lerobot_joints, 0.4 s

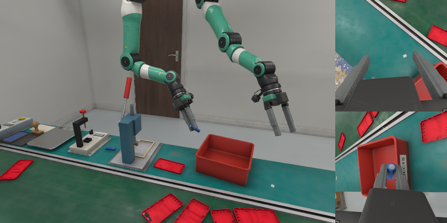R joints -33 -15 97 -28 -47 119, 320 -93 916, 68 3 -73, -70 -27 -66, 13. L joints -7 39 36 0 -40 7, 572 129 957, 57 -7 -82, -2 -100 7, 80. Torso joints 466. Base. Camera 909 -554 1274, -81 46 -36, 49 87 0
{"right_j1.pos": -32.9, "right_j2.pos": -14.7, "right_j3.pos": 96.6, "right_j4.pos": -28.2, "right_j5.pos": -46.8, "right_j6.pos": 119.4, "right_grip.pos": 16, "left_j1.pos": -7.0, "left_j2.pos": 39.5, "left_j3.pos": 35.5, "left_j4.pos": 0.0, "left_j5.pos": -40.0, "left_j6.pos": 6.8, "left_grip.pos": 100, "t1.pos": 466.3, "forward.pos": 0.0, "left.pos": 0.0, "turn_left.pos": 0.0}

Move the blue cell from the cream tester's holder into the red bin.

{"right_j1.pos": -33.0, "right_j2.pos": -14.9, "right_j3.pos": 96.7, "right_j4.pos": -28.3, "right_j5.pos": -46.7, "right_j6.pos": 119.5, "right_grip.pos": 0, "left_j1.pos": -7.1, "left_j2.pos": 39.2, "left_j3.pos": 36.0, "left_j4.pos": -0.1, "left_j5.pos": -40.3, "left_j6.pos": 7.1, "left_grip.pos": 100, "t1.pos": 466.3, "forward.pos": 66.6, "left.pos": 37.4, "turn_left.pos": 10.9}
